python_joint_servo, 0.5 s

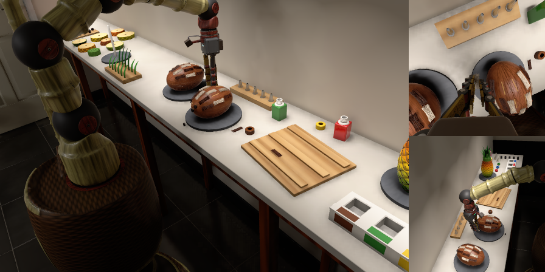R joints -22 -7 66 56 -4 72 35, 549 184 940, -8 -11 -99, -19 -97 13, 11. Torso joints 123. Base. Camera 40 -921 1510, 31 77 -55, 89 -44 -11
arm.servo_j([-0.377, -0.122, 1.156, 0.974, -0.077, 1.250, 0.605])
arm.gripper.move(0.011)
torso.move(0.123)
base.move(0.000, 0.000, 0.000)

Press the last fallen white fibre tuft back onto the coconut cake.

arm.servo_j([-0.431, 0.066, 0.982, 0.868, -0.236, 1.594, 0.475])
arm.gripper.move(0.008)
